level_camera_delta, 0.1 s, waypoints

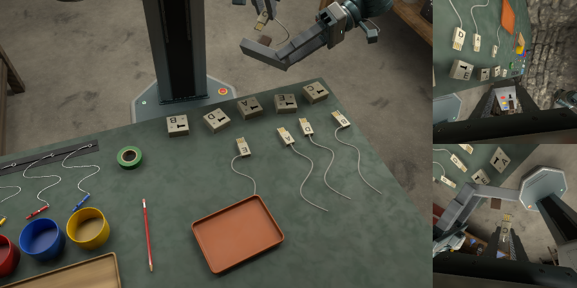R 127 546 824, 27 87 42, -83 -1 55, 24. L 166 609 712, -83 43 -35, -28 -87 -42, 54. Camera 770, 0 81 59, 100 1 0

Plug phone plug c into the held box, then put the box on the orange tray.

R501500497500502500476 L500499500500500500490
